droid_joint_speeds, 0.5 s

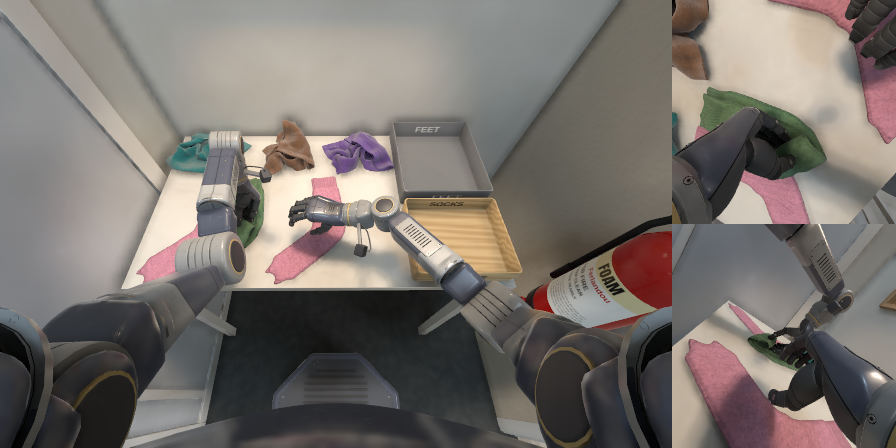R joints 21 32 -64 59 107 -45 -91, 494 89 865, 12 56 -82, 17 80 57, 50, tips 15 14 125, 21 79 126, 4 79 125, -13 80 122, -27 82 110. L joints 2 50 10 35 -12 -91 -33, 530 272 836, -64 32 -70, -63 31 71, 17, tips 15 -31 124, 21 -63 125, 4 -63 125, -12 -62 122, -28 -64 109. Torso joints 662. Base. Head 0 58. Camera 104 0 1509, 53 0 -85, 0 -100 0

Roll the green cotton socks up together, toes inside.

[0.00, 0.00, 0.00, 0.00, 0.00, 0.00, 0.00, 0.48, 0.000, 0.000, 0.000, 0.000, 0.000, 0.000, 0.000, 0.000, 0.000, 0.000, 0.000, 0.000, 0.000, 0.000, 0.000, 0.00, 0.01, 0.01, 0.00, 0.02, 0.03, -0.01, 0.83, 0.000, -0.003, 0.000, 0.000, 0.000, 0.000, 0.000, 0.000, 0.000, 0.000, 0.000, 0.000, 0.000, 0.000, 0.000, 0.000, 0.000, 0.000, 0.000, 0.00, 0.00]
